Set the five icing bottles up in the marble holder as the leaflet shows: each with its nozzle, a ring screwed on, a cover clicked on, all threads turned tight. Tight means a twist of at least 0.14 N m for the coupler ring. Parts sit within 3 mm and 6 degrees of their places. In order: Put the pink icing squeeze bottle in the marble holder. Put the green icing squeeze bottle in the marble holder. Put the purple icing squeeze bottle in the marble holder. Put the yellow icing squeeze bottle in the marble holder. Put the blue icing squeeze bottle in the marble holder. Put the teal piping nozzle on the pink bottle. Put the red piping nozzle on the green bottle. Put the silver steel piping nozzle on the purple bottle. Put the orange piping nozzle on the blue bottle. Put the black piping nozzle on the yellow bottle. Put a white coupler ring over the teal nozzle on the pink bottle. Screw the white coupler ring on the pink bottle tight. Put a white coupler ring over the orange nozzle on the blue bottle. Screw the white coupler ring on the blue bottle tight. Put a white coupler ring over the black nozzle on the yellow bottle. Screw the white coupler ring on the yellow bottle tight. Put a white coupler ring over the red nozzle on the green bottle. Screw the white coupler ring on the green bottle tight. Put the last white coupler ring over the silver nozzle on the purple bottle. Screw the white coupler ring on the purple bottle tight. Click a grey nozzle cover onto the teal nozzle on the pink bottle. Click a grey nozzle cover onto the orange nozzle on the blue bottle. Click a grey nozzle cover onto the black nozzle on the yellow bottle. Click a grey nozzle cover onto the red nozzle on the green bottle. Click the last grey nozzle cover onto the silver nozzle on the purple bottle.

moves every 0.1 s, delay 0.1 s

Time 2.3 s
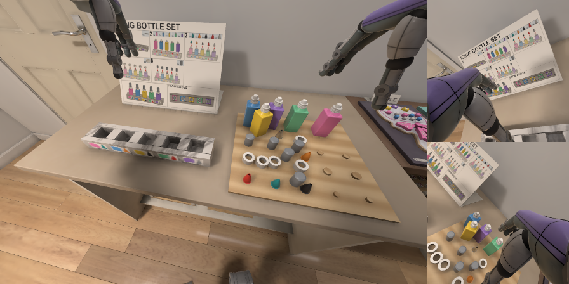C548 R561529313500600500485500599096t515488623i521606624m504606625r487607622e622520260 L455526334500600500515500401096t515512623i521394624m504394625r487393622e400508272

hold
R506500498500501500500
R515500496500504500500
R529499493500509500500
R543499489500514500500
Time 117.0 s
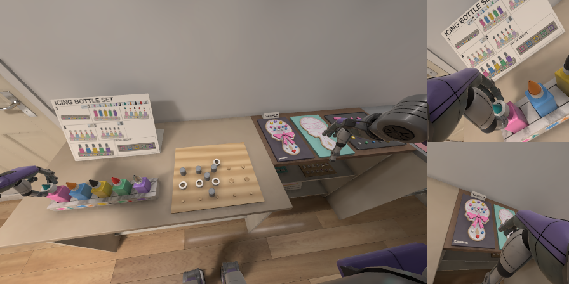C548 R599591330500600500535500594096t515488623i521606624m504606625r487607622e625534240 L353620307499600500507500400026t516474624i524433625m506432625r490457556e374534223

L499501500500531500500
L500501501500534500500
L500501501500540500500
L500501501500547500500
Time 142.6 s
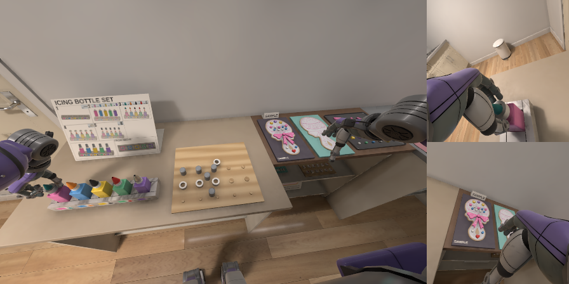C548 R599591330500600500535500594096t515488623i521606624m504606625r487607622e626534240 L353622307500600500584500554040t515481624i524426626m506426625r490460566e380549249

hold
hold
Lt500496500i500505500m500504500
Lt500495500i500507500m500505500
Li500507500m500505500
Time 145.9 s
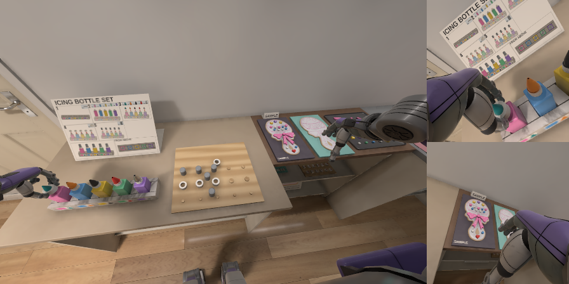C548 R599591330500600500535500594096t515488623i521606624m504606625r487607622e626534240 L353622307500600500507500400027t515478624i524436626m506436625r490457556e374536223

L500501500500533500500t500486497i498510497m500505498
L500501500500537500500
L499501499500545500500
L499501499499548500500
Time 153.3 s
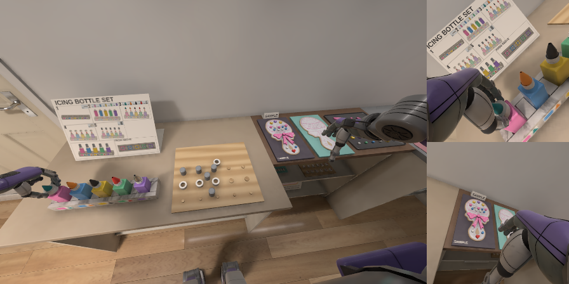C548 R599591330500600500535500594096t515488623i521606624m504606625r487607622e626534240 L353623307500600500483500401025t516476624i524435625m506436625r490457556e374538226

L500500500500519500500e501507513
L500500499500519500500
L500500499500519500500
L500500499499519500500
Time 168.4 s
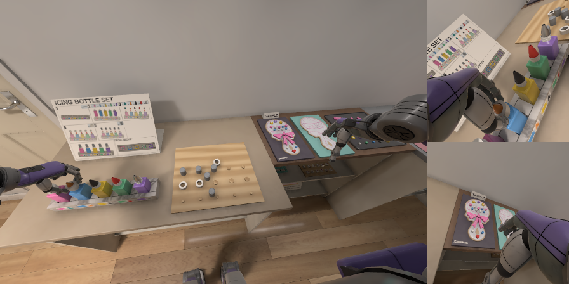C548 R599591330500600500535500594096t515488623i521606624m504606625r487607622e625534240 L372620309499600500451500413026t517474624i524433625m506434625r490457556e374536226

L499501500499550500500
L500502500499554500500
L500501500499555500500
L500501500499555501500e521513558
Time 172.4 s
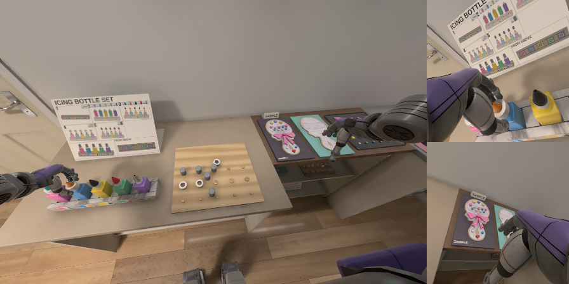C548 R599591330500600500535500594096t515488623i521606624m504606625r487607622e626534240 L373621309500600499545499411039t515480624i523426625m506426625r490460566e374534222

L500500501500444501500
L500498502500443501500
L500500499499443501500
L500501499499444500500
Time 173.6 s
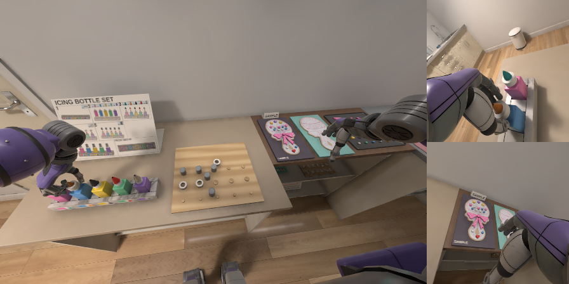C548 R599591330500600500535500594096t515488623i521606624m504606625r487607622e626534240 L372621309500600500573500568039t515480624i523426625m506426625r490460566e383546258

Lt500495500i500505500m500505500
L500500500500500500500
Lt500496500i500505500m500505500
Lt500501500i500505500m500505500
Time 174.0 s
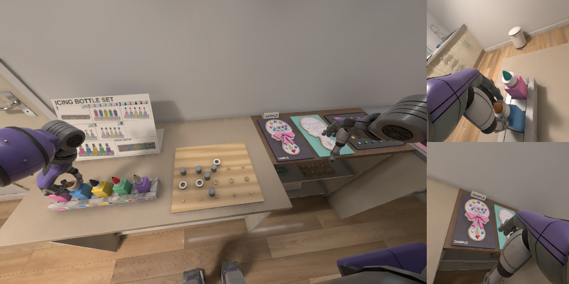C548 R599591330500600500535500594096t515488623i521606624m504606625r487607622e626534240 L373621309500600500573500568031t515477624i523431625m506431625r490460566e383546258

Li500505500m500505500
Lt500496499i500501499m500501499r500500499
Lt501488498i500502499m500502499r500500497
L501500500500501500500t501483496i499504498m500504498
L500500500500510500500t501485497i499506499r500500497
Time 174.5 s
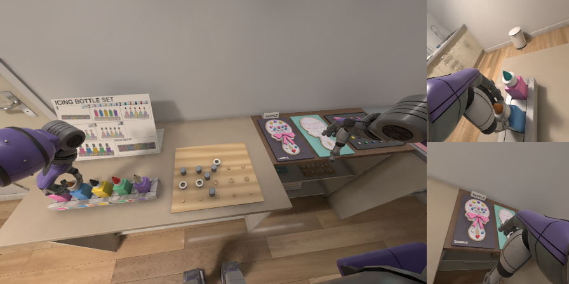C548 R599591330500600500535500594096t515488623i521606624m504606625r487607622e626534240 L373621309500600500573500568029t515476624i524432625m506433625r490460565e383546258

L499500500500522500500i499508499m500507498r500500497
L499500500500537500500i499508498e489489479
L500501499500549500500t500492498i499506498m500505498r500500497
L500501499500554500500t500490498r500500497
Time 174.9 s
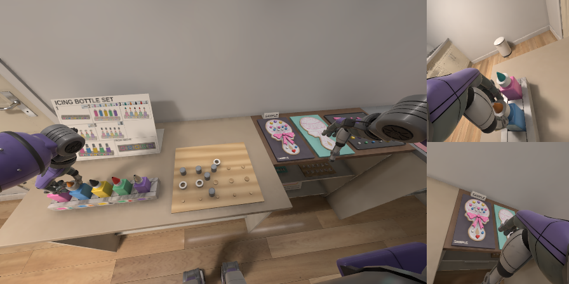C548 R599591330500600500535500594096t515488623i521606624m504606625r487607622e626534240 L372621309500600500590500544027t516475624i524432626m506433625r490460561e380544253

L500500499500556500500t500488497m500505498
L500500500500556499500t500487497i500507499r500499497
L500500500501556499500t500486497m500506498
L500501500501556499500
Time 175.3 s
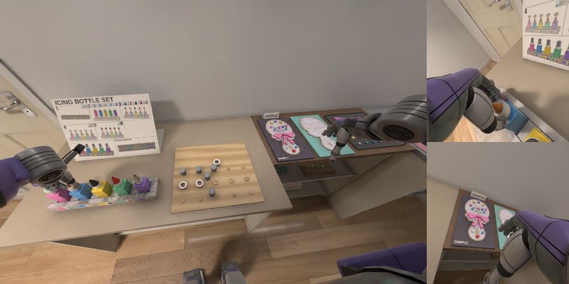C548 R599591330500600500535500594096t515488623i521606624m504606625r487607622e626534240 L373621309500600499595500467027t516475624i523432625m506433625r490459558e375539237

L501501500501556499500r500499499
L500501499500547500500
L500501499501535500500
L499501500500529499500
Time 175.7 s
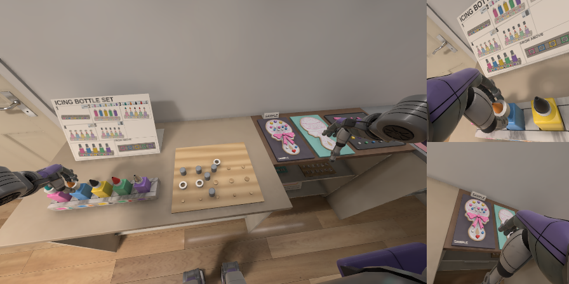C548 R599591330500600500535500594096t515488623i521606624m504606625r487607622e626534240 L373621309500600499547499412027t515474624i524432625m506433625r490458556e374534224

L499501500500528499500
L499501500500526499500
L499501499500524500500
L499501500500524500500
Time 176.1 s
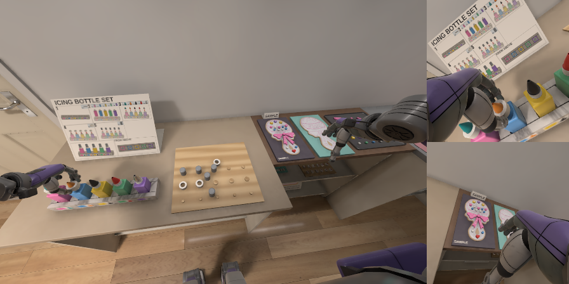C548 R599591330500600500535500594096t515488623i521606624m504606625r487607622e626534240 L373621309500600499508499400027t515474624i524432626m506433625r490458556e374534222

L500501500500525500500
L500501500500526500500
L501501499500530500500
L501501499500535500500
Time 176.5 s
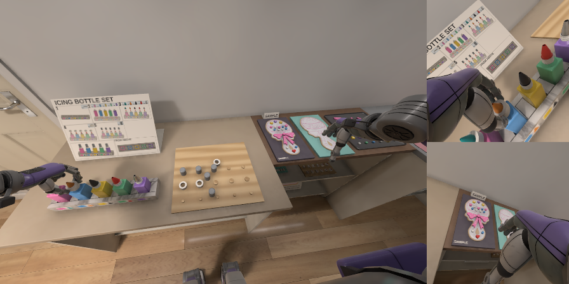C548 R599591330500600500535500594096t515488623i521606624m504606625r487607622e626534240 L372621309500600499474499403027t515474624i524432626m506433625r490458556e374535224

L501501500500540500500e502508527
L501501500500547500500
L500501500500554500500
L501501500499557500500
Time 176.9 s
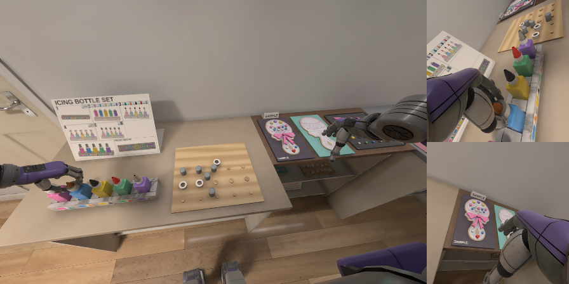C548 R599591330500600500535500594096t515488623i521606624m504606625r487607622e626534240 L372621309499600500427500432027t515474624i524432626m506433625r490458556e375538235

L501501500499557500500e519515560
L500501500499557501500
L500501500499557501500
L500501500499557501500
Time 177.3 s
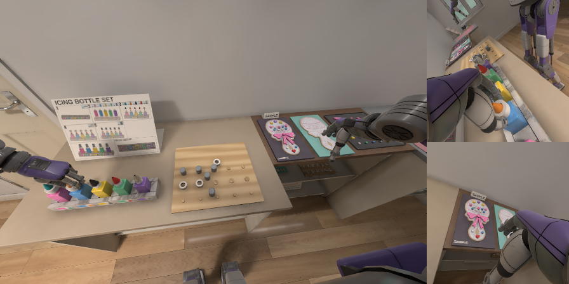C548 R599591330500600500535500594096t515488623i521606624m504606625r487607622e626534240 L372621309500600501400500505027t515474624i524432626m506433625r490458556e382545257

L500501500499554501500
L500500500499545502500
L499500499499534502500
L499500499499519501500t501488497m500505498r500499499e503495506
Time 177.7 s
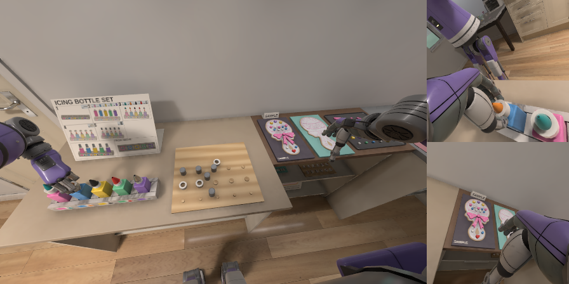C548 R599591330500600500535500594096t515488623i521606624m504606625r487607622e625534240 L373621309501600501430500571027t515474624i524432626m506433625r490458556e391547271

Lt501491498i499506498m500504499
hold
hold
Li499505499
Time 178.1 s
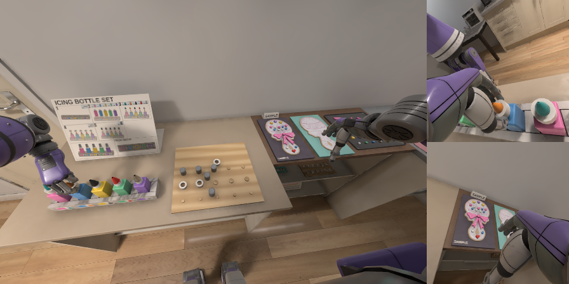C548 R599591330500600500535500594096t515488623i521606624m504606625r487607622e626534240 L373621309500600500443500582027t515475624i524433625m506433625r490457555e392546273

Lt501491498m500503499
L500501500t500496499i500502499m500502499
L500501500500498500500t500501500i501500500m500499500
L500500500500492500500t500501500i500499500
L500500500500484500500t500501500i500498500m500498500
L499500500500470500500t500502500i500497500m500498500
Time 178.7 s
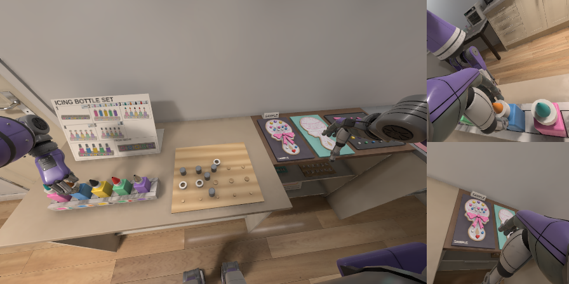C548 R599591330500600500535500594096t515488623i521606624m504606625r487607622e625534240 L373621309500600500439500579030t515477624i525432625m506432625r490457555e392546273

L500501500500456500500t500504500i500496500m500496500
L499501499500447500500
L500500499500444500500m500496500r500502504e471491453
L500499499501443500500i500499500m500498500r500501505
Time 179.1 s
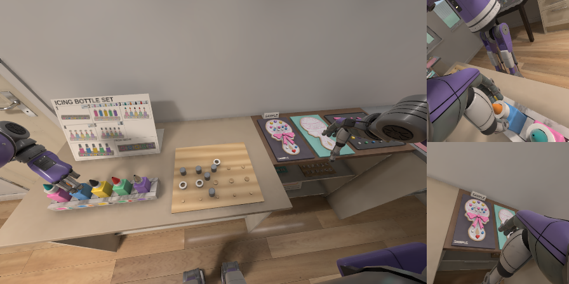C548 R599591330500600500535500594096t515488623i521606624m504606625r487607622e626534240 L373622309499600500406499535037t515480624i524428625m506428625r490457555e387547265

L501499500501444499500t501500500r500501505
L500498500501442499500r500501506
L500499500501442499500t500499500r500501505
L500499500501447500500r500501505
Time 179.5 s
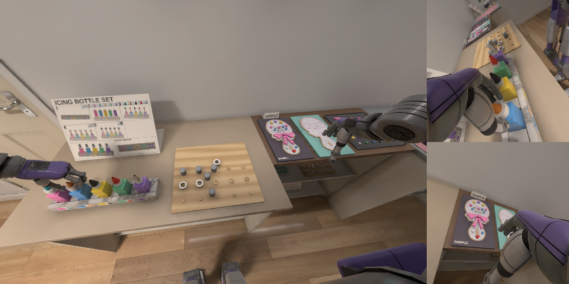C548 R599591330500600500535500594096t515488623i521606624m504606625r487607622e626534239 L372621309499600499410498456039t515481624i524427625m506426625r490459561e377542243

L501499499501452500500
L501500500501459500500
L501499500502465500500
L501499501502473500500
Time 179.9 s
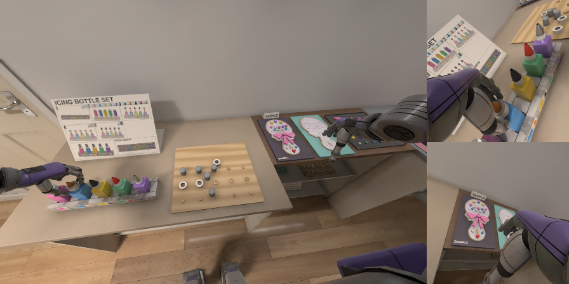C548 R599591330500600500535500594096t515488623i521606624m504606625r487607622e626534240 L372621309499600498459498409038t515480624i524427625m506426625r490460566e374536227

L501499500501476500500
L501500500500477499500
L501500500500476499500
L501500500500476500500
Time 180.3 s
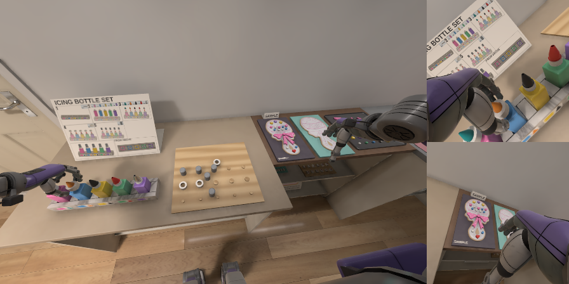C548 R599591330500600500535500594096t515488623i521606624m504606625r487607622e626534240 L372621309500600499495499400038t515480624i524427625m506426625r490460566e374534222

L500500500500475500500
L500500501500474500500
L500500501500473500500
L500500501500464501500
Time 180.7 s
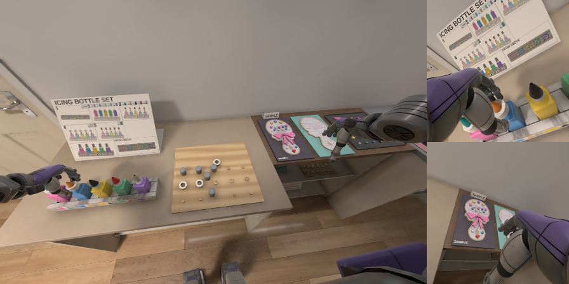C548 R599591330500600500535500594096t515488623i521606624m504606625r487607622e626534240 L373621309501600499529499404038t515480624i524427625m506426625r490460566e374534222

L500500501500453501500e500506522
L500500501501445501500
L499499502501444501500
L500501499499442500500
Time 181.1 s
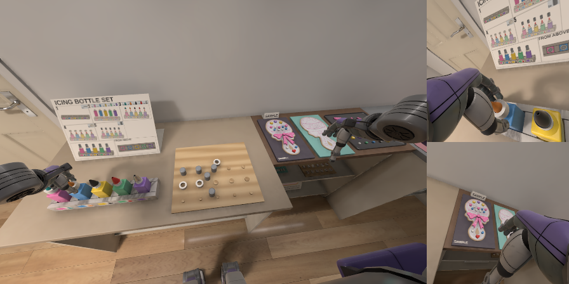C548 R599591330500600500535500594096t515488623i521606624m504606625r487607622e626534240 L373621309500600500579500439038t515480624i524427625m506426625r490460566e374536230

L500500499499443500500
L501500500499444500500e512512544
L501501500499444500500
L501500500499451500500
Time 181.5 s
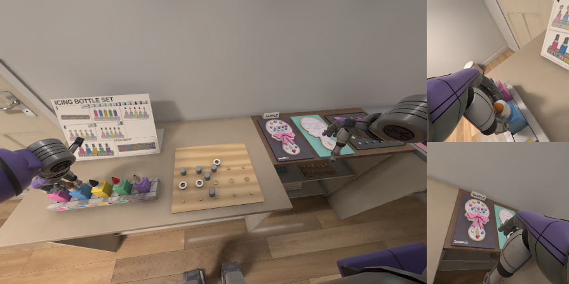C548 R599591330500600500535500594096t515488623i521606624m504606625r487607622e626534240 L372621309500600501599500516038t515480624i524427625m506426625r490460566e378542247

L501501499498460499500
L501500500499476499500
hold
L500500500500498500500
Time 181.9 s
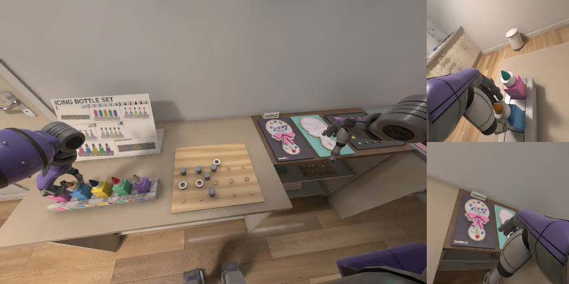C548 R599591330500600500535500594096t515488623i521606624m504606625r487607622e626534240 L373621309500600500574500567038t515480624i524427625m506426625r490460566e382546257

hold
hold
Lt500498500i499501500m500502500
Lt500495500i499505500m500505500
hold
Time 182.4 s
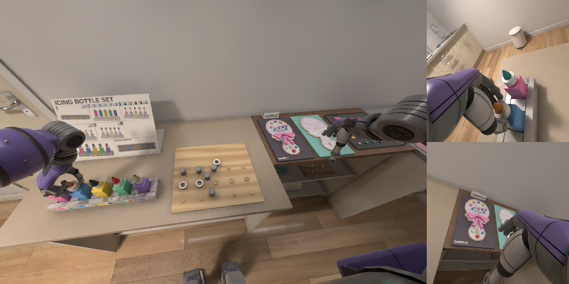C548 R599591330500600500535500594096t515488623i521606624m504606625r487607622e626534240 L373621309500600500573500568037t515479624i524427625m506427625r490460566e383546258

Lt500496500i500505500m500505500
Lt500501500i500505500m500505500
Li501500500m500505500
Lt500497499i500501499m500501499
Lt501489498i500502499m500501499r500500498
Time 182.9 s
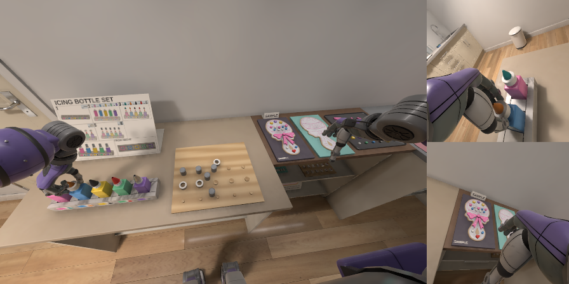C548 R599591330500600500535500594096t515488623i521606624m504606625r487607622e626534240 L372621309500600500573500568030t515478625i524433626m506433626r490460566e382546258

L500501500500501500500t501487497i499504499m500502498r500500497
L500500500500509500500t501489498m500504499
L500500500500521500500t500491498i499505499r500500497e494493490
L500500500500535500500i499506499m500505499r500500497
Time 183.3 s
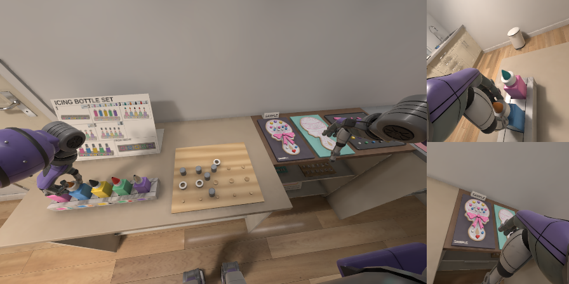C548 R599591330500600500535500594096t515488623i521606624m504606625r487607622e626534240 L373621309500600500576500565028t516475624i524432625m506432625r490460564e382546257

L500500500500548500500t500491498
L500501500500555500500t500490498m500505498r500500497
L500501500500557500500t500488498i500507499m500506498
L500500500501555499500t500487497r500499497
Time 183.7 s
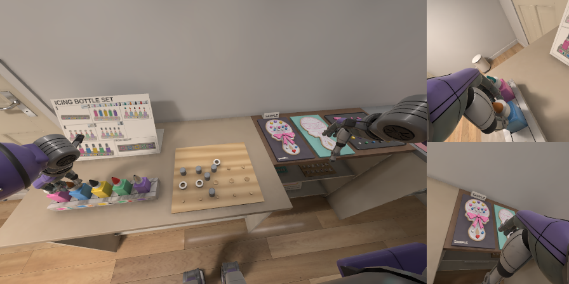C548 R599591330500600500535500594096t515488623i521606624m504606625r487607622e626534240 L372621309500600499600500508027t516475624i523432625m506433625r490460560e377542246

L500501500501556499500i499507498
L500501499500555499500r500499498
L501501499500555500500r500499498
L500501500501548499500
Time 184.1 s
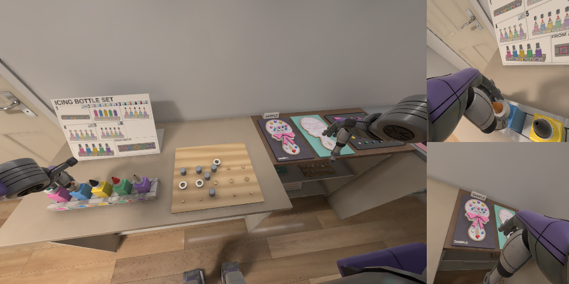C548 R599591330500600500535500594096t515488623i521606624m504606625r487607622e626534240 L373621309500600499576499435027t515475624i524433625m506433625r490459557e374537229

L500501500501536499500
L499501500500530499500
L499501500500528499500
L499501500500526499500
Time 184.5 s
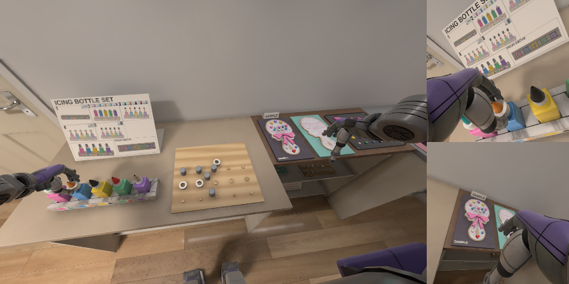C548 R599591330500600500535500594096t515488623i521606624m504606625r487607622e626534240 L373621309500600499528499404027t515475624i524432625m506433625r490458556e374534222

L499501500500524500500
L499501500500523500500
L500501499500524500500
L500501499500525500500
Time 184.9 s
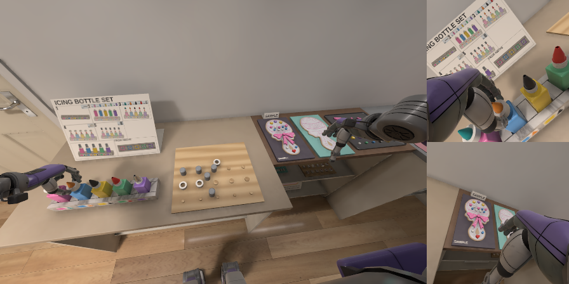C548 R599591330500600500535500594096t515488623i521606624m504606625r487607622e626534240 L372621309500600499493499400027t515475624i524432625m506433625r490458556e374534223

L500501499500529500500
L500501500500534500500e501505519
L501500500500539499500
L501500501500546500500
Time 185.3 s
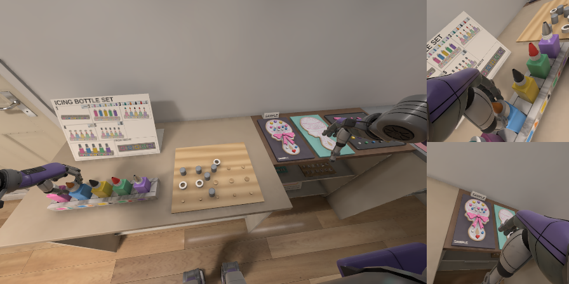C548 R599591330500600500535500594096t515488623i521606624m504606625r487607622e625534240 L372622309499600500454499411027t515475624i523432625m506433625r490458556e374536228

L501501500500552500500
L500501500500555500500e512516552
L500501500499555500500
L500501500499556501500
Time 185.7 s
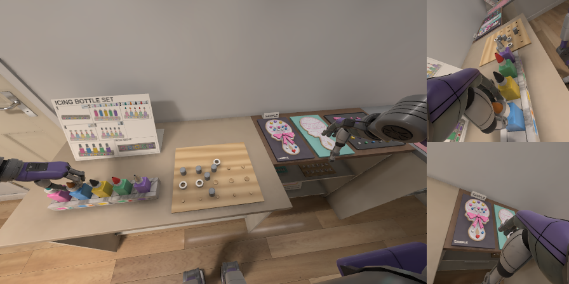C548 R599591330500600500535500594096t515488623i521606624m504606625r487607622e626534240 L373622309500600501407501462027t515475624i523432625m506433625r490458556e377542245

L500501500499556501500
L500501500499557501500
L500501500499555501500e526502540
L500500500499547502500
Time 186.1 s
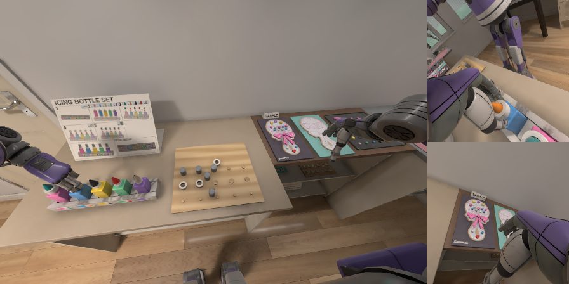C548 R599591330500600500535500594096t515488623i521606624m504606625r487607622e626534239 L373622309501600501409500541027t515475624i523433625m506433625r490458556e387547266

L499500500499538502500
L499500500499522501500
hold
hold
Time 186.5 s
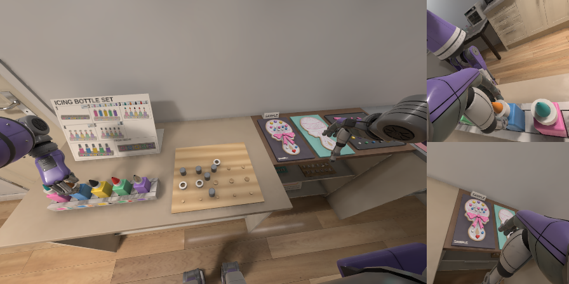C548 R599591330500600500535500594096t515488623i521606624m504606625r487607622e626534240 L373622309501600500442500581027t515475624i523433625m506433625r490458556e392546273

hold
L500500500500499500500t501490498i500505499m500505498r500499500
L500500500500497500500t500497500i500502500m500502500
L500501499500490500500t500501500i500499500m500499500r500501500
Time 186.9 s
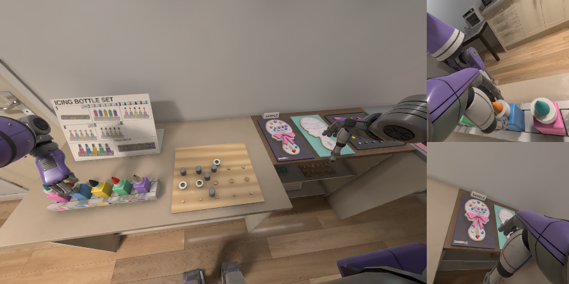C548 R599591330500600500535500594096t515488623i521606624m504606625r487607622e626534240 L373622309500600500442500581027t515475624i524432625m506433625r490457556e392546273

L500501499500481500500t500501500m500498500r500501500
L499500499500466500500t501501500i500497500m500498500
L499500500500452500500t501502500i500497500m500497500
L499500500500444500500t501503500i500496500m500496500e476494462
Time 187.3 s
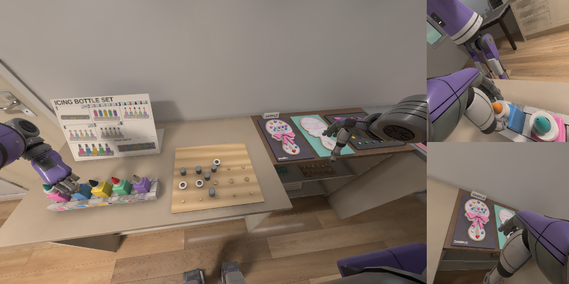C548 R599591330500600500535500594096t515488623i521606624m504606625r487607622e625534239 L373622309500600500417500556031t514477624i524430625m506431625r490458556e391547271

L500500500500444500500i500498500m500497500
L500499499501444500500i500498500m500497500r500501504
L500499500501444500500r500501505
L500499500501443499500r500501508e483481442
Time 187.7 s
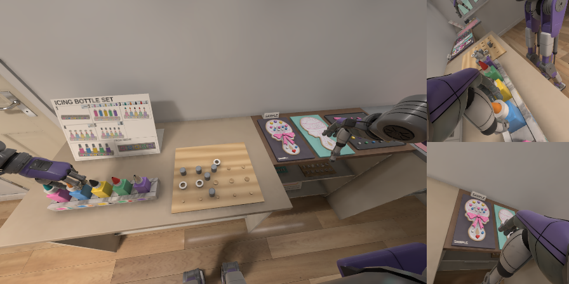C548 R599591330500600500535500594096t515488623i521606624m504606625r487607622e626534240 L372622309499600499402499479038t515480624i524427625m506427625r490459558e380544253

L501499500501443499500i500499500
L501499499502449499500r500500505
L501500499501455500500
L500500499501460500500
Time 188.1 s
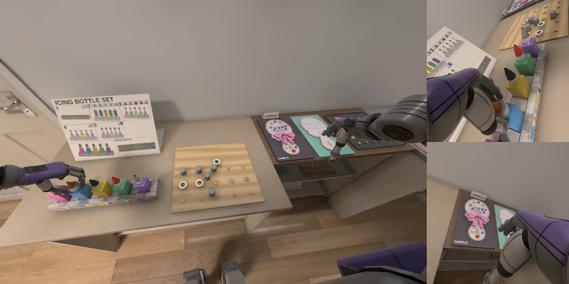C548 R599591330500600500535500594096t515488623i521606624m504606625r487607622e626534240 L372622309500600499443499418039t515480624i524426625m506426625r490459565e374538233

L501499501501467500500
L501499500501474500500
L501499500501477500500
L501500500500477500500
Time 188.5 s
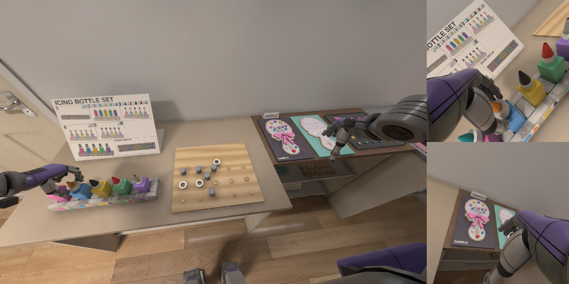C548 R599591330500600500535500594096t515488623i521606624m504606625r487607622e626534240 L372622309499600499484499401039t515480624i524426625m506426625r490459566e374535224

L501500500500477500500
L501500501500476500500
L500500501500475500500
L500500501501475500500
